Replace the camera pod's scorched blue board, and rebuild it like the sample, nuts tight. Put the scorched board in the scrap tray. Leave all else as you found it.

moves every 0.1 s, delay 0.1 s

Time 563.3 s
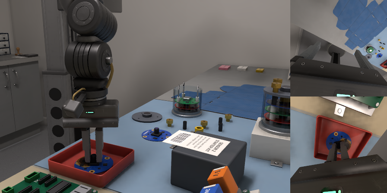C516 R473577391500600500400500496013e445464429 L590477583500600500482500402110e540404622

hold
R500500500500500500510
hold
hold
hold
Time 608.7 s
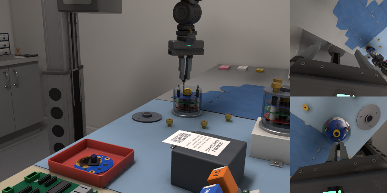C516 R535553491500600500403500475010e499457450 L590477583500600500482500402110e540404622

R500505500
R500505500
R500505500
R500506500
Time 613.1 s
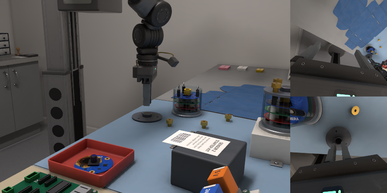C516 R502569472500600500482500402018e470463434 L590477583500600500482500402110e540404622

R500500500500500500520
hold
hold
hold
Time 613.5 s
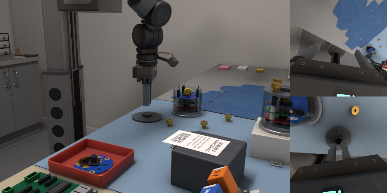C516 R502569472500600500482500402021e470463434 L590477583500600500482500402110e540404622

hold
hold
R500503500
R500507501
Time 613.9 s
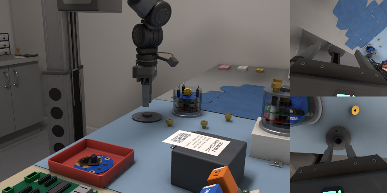C516 R502569472500600500482500402038e470463434 L590477583500600500482500402110e540404622

R500513501e506504503
R501518501
R500519500
R499516500
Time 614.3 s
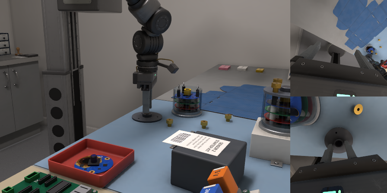C516 R503575472500600500482500402038e472465435 L590477583500600500482500402110e540404622

R500510500
hold
hold
hold
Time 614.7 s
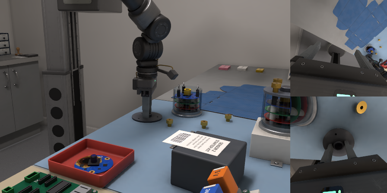C516 R502579472500600500482500402038e473468436 L590477583500600500482500402110e540404622

R500500500500501500488
hold
hold
hold
R500497500
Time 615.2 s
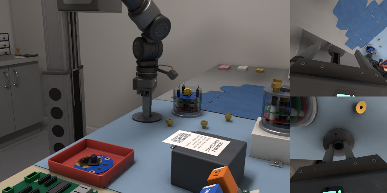C516 R502579472500600500481500402031e473468436 L590477583500600500482500402110e540404622

R500490500500500500494
R501479501500502500500
R501466502500504500500
R505456503500505500500
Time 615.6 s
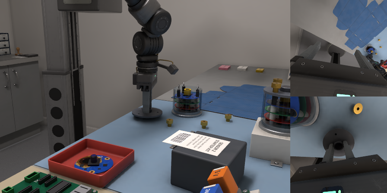C516 R503573472500600500480500402031e472466436 L590477582500600500482500402110e540404622

R510452504500506500500
R519455507500508500500
R529462510500508500500e523479509
R539474514500508501500
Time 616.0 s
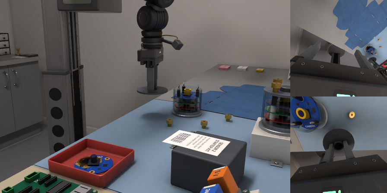C516 R508555474501600500470501405031e472457434 L589476583500600500482500402110e540404622

R546487517500507501500
R548496518500506500500
R547500517499505500500
R539500514499505499500
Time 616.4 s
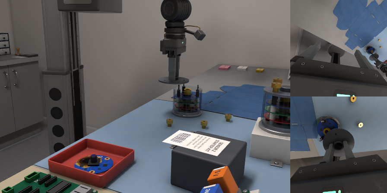C516 R527550481500600500461500408031e487453441 L590477583500600500482500402110e540404622

R526500510500503499500
R514499505500502499500
hold
hold
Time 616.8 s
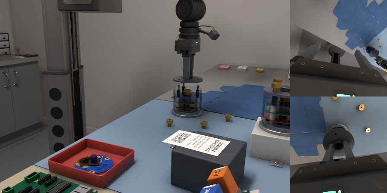C516 R537550484500600500457500410031e496454448 L590477583500600500482500402110e540404622

hold
R500500500
R500501500
R500503500
R500505500
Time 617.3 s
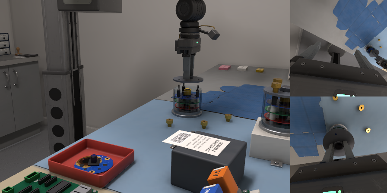C516 R537550484500600500457500410031e496454448 L590477583500600500482500402110e540404622

R500506500
R500506500
R500506501
R500505501
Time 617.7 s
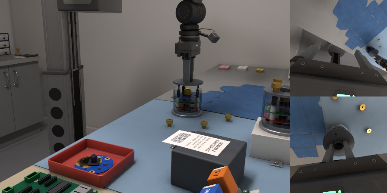C516 R537552484500600500457500410031e497455448 L590477583500600500482500402110e540404622

R500505500
R499506500
R499506500
R500506500
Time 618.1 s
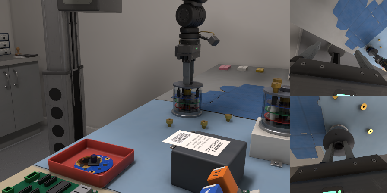C516 R537555484500600500457500410031e497457449 L590477583500600500482500402110e540404622

R500505500
R500504500e501499501
hold
hold
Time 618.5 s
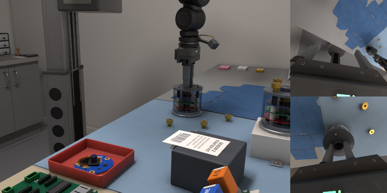C516 R537557484500600500457500410031e497458449 L590477583500600500482500402110e540404622

hold
hold
R500500500500500500510
R500500500500500500507
hold
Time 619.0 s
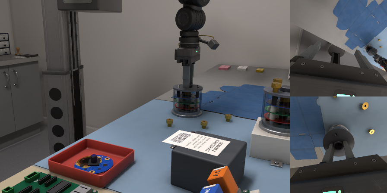C516 R537557484500600500457500410032e497457449 L590477583500600500482500402110e540404622

hold
R500497501
R500492501
R504488498500497500500
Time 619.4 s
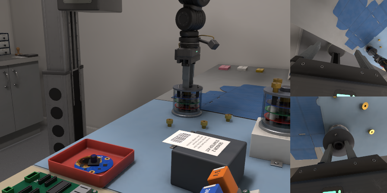C516 R537557484500600500457500410038e497457449 L590477583500600500482500402110e540404622

R510488493500493500500
R520491486500488500500
R531496480500484501500
R540499475500482500500
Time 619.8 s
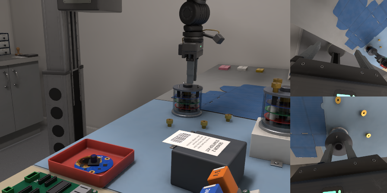C516 R541552481500600500466500406038e498454449 L590477583500600500482500402110e540404622

R544501473500480500500
R542507473500478500500
R538517475499475500500
R529529481499474499500
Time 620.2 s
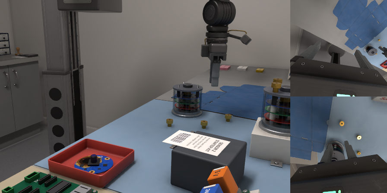C516 R557553471500600501493501400038e506454457 L590477583500600500482500402110e540404622

R520537488500476499500
R510537493500481499500
R504528497499487499500
R500516499499493500500
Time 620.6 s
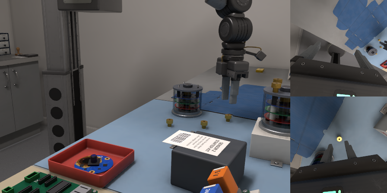C516 R567566465500600501526501403038e514464468 L590477583500600500482500402110e540404622

hold
hold
hold
R500501500
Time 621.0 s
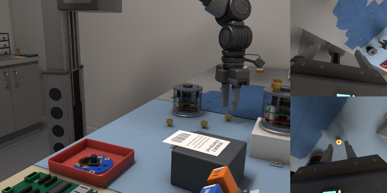C516 R567570464500600500532500405038e515467471 L590477583500600500482500402110e540404622

hold
hold
R500503500500500500490
R500508500
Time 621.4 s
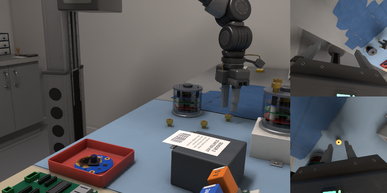C516 R567570464500600500531500405038e515467471 L590477583500600500482500402110e540404622

R500513500
R500516500
R500515500
R500511500500500499500
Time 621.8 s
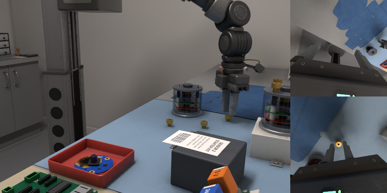C516 R567575464499600500531500405028e515471473 L590477583500600500482500402110e540404622

R500506500
hold
hold
hold
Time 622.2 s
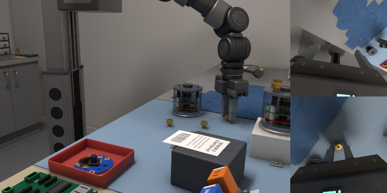C516 R567578464500600500531500405028e515474475 L590477583500600500482500402110e540404622

R500499500500500500486
hold
hold
hold
hold
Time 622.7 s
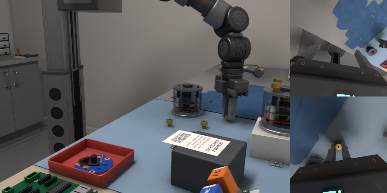C516 R567578464500600500531500405018e515473474 L590477583500600500482500402110e540404622

R500500500500500500495
R500496500500498500500
R499489501500496500500
R499475501500488500500
R497461501500477500500e494466478
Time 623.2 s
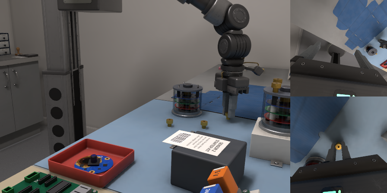C516 R567575464500600500535500406018e515472473 L590477583500600500482500402110e540404622

R493450502500466500500e490459473
R487446505500459501500e487455474
R478450510500456501500
R466461515500454501500
